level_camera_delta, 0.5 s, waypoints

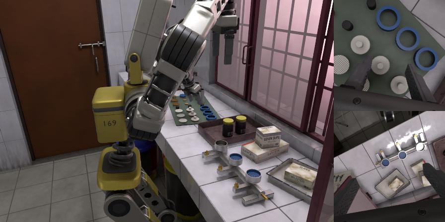R 162 182 832, 0 100 0, -12 0 99, 110. L 143 576 1461, 29 92 27, 66 1 -75, 57. Base. Camera 1506, -1 40 92, 100 4 0

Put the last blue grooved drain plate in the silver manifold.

R500500500 L463503699504485495500 B500500500
